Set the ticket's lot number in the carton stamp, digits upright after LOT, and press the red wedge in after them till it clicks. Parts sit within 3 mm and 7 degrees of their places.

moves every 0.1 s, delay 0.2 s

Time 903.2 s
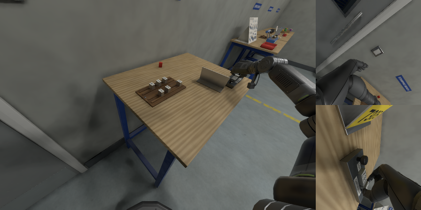C544 R634576406556564553428506569009t516531624i515564625m507545563r490543556l478542551e621547288 L437500282546505589587475456096t515512623i521394624m504394625r487393622l472396602e373531212

R499501498
hold
hold
hold
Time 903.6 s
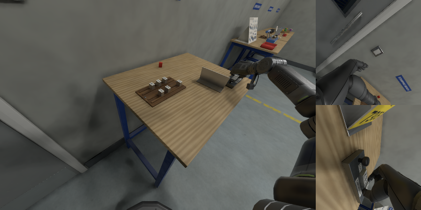C544 R634577405556564553428506569009t516531624i515564625m507545563r490543556l478542551e621547288 L437500282546505589587475456096t515512623i521394624m504394625r487393622l472396602e373531212

R499499498t500515496i503485496
Rt500505499i501495499
Rt500499500i500501500
R499497498t500498500
Rt500498500i500501500
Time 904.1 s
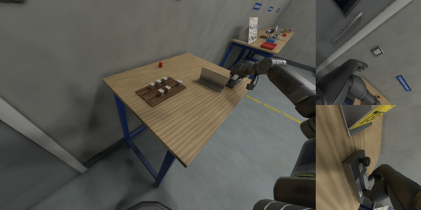C544 R634577405556564553428506569010t516530624i515565625m507545563r490543556l478542551e621548288 L437500282546505589587475456096t515512623i521394624m504394625r487393622l472396602e373531212

R499494498t500498500i500502500
R499489499t500494500i500506500m500500502r500499501l500499501
R497482499t500489500i500511500m500499506r500500503
R487478501i500508500r500498506l501498505
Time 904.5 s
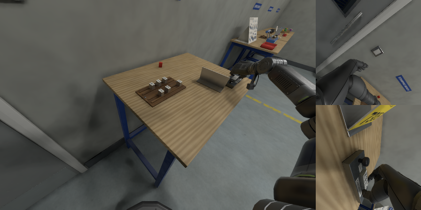C544 R634577405556564553428506569014t516528624i515567625m507545563r490543556l478542551e621547288 L437500282546505589587475456096t515512623i521394624m504394625r487393622l472396602e373531212

R476479503i500505500m500500506r500499504l501499504
R460486507500499500500m500500506r500498506l501498504
R449494509500497500500r500499505l500500504
R439498510501493500500r500499503e490493513
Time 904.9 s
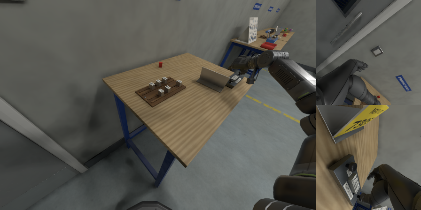C544 R628569406555564553427506569028t516517624i515576625m507544570r490541561l478539555e620546289 L437500282546505589587475456096t515512623i521394624m504394625r487393622l472396602e373531212

R434498511501490500500t499500500r500500502l500500503e487492514
R431498511502488501500e485493516
R431499511502487501500
R431499511501487501500
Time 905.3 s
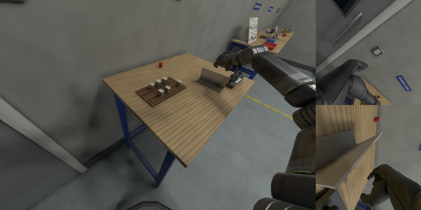C544 R603569411550564559421505561029t515517624i515577625m507544574r490540565l478539559e616543294 L437500282546505589587475456096t515512623i521394624m504394625r487393622l472396602e373531212

R432498511501487501500
R433498511501487501500
R432498511502487501500e471496522
R431498512502487501500e467496522
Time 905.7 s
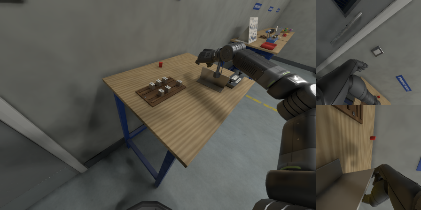C544 R576569417538563568411504546029t515517624i515577625m507544574r490540566l478539560e608542301 L437499282546505589587475456096t515512623i521394624m504394625r487393622l472396602e374531212

R432498511502488501500e464499523
R433499511501488501500e459502524
R433498511501488501500e456504522
R438498511502488501500e455505519
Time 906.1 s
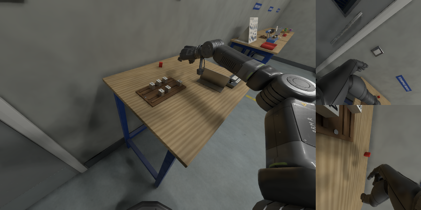C544 R548569422525562574405502530029t515517624i515577625m507544574r490540566l478539560e596541310 L437499282546505589587475456096t515512623i521394624m504394625r487393622l472396602e374531212

R444499509502489501500e456506516
R454499508502492501500
R462501506501495500500
R473502504
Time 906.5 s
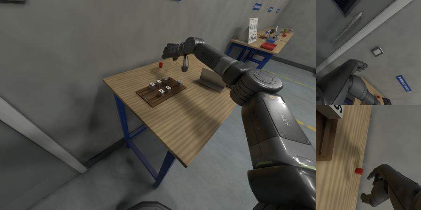C544 R523569427512561578401500515029t515517624i515577625m507544574r490540566l478539560e578543318 L437500282546505589587475456096t515512623i521394624m504394625r487393622l472396602e374531212

R482503502500499500500
R492502500
R497501499
R499500499
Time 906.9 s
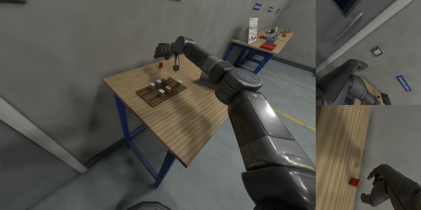C544 R513570429509561579401500511029t515517624i515577625m507544574r490540566l478539560e567544321 L437500282546505589587475456096t515512623i521394624m504394625r487393622l472396602e374531212

hold
hold
hold
hold
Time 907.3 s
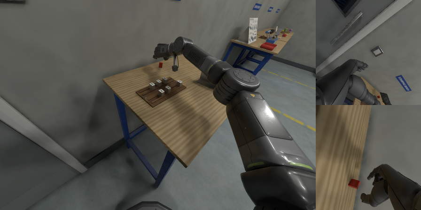C544 R512571429509561579401500511029t515517624i515577625m507544574r490540566l478539560e566545321 L437500282546505589587475456096t515512623i521394624m504394625r487393622l472396602e374531212

hold
hold
R502499498
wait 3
R502507499500498500500t500503500i500497500
R503516499500495500500t500505500i500495500
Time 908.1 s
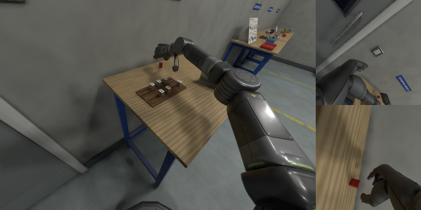C544 R513571429509561579401500511029t515517624i515577625m507544574r490540566l478539560e566545321 L437500282546505589587475456096t515512623i521394624m504394625r487393622l472396602e374531212

R503519499t500505500i500495500
R502514499501497500500t500505500i500495500
R501507499t500504500i500495500
R501504499t500504500i500495500
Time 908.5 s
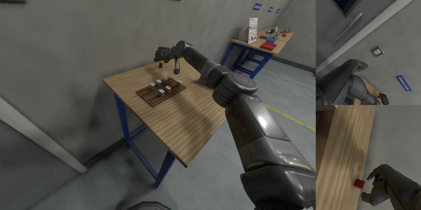C544 R513576429506561579400500507023t515521624i515573625m507544574r490540566l478539560e567548321 L437500282546505589587475456096t515512623i521394624m504394625r487393622l472396602e374531212

Rt500504500i500495500
Rt500505500i500495500
Rt500505500i500495500
Rt500505500i500494500
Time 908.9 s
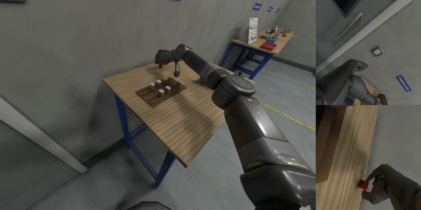C544 R514579430505560579400500506015t515525625i515567626m507544574r490540566l478539560e567550321 L437500282546505589587475456096t515512623i521394624m504394625r487393622l472396602e374531212

Rt500501500i500498500
Rt501509497i502491497m500500499r500500499l501501499
Rt502517494i503483493m500500497r500500497l501500497
R500497498t502523492i504478491
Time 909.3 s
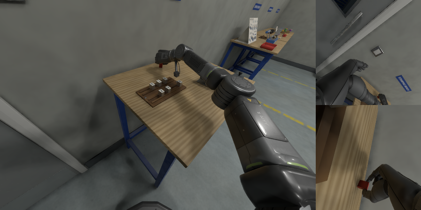C544 R514579430505560579400500506011t515528625i515564626m507544574r490540566l478539560e567550321 L437500282546505589587475456096t515512623i521394624m504394625r487393622l472396602e374531212

R500489498m500500497r500500497l501500497
R501480498m500500497r500500497l501500497
R504469498m500500497
R510467497t503522492m500500497r500500497l500500498
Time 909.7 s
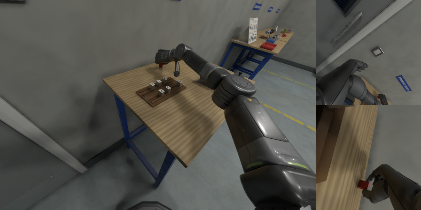C544 R513578429505560579400500506008t515530624i516562625m507544571r490540563l479539557e567550321 L437500282546505589587475456096t515512623i521394624m504394625r487393622l472396602e374531212

R528474494m500500497r500500497l500500498e521487496
R546488490e539494491
R560497488499505501500m500500497r500501497l500501498
R564498487500510501500
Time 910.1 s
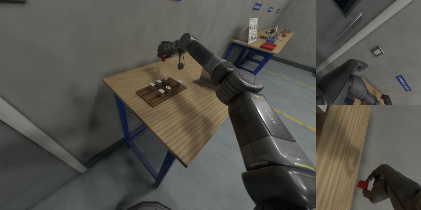C544 R518566428505560580400500506008t515530624i517562625m507544567r491540560l479539554e571544320 L437500282546505589586475456096t515512623i521394624m504394625r487393622l472396602e374531212

R565500487500513500500
R564499487500514500500t504522493m500501498r499501499l500501499
R564499488499514500500e537497478
R565499487499514500500e534498478
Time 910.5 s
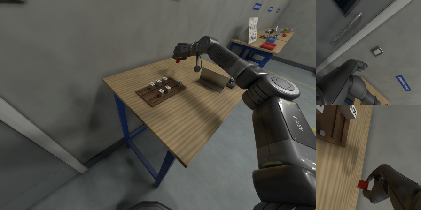C544 R543566424513560579401500517008t515530624i517562625m507544564r491541557l479540552e591544313 L437500282546505589587475456096t515512623i521394624m504394625r487393622l472396602e374531212

R565499488500513500500r500502499l500501500e530499479
R565498488500514500500
R564498487500514500500
R564498487500514500500
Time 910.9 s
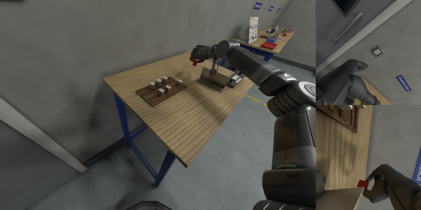C545 R570566419528561574406500535009t516530624i517562625m507545563r490542556l478541551e605543304 L437499282546505589587475456096t515512623i521394624m504394625r487393622l472396602e374531212

R564498488500514500500
R565499488500514499500
R564498488500513499500
R563498488500513500500
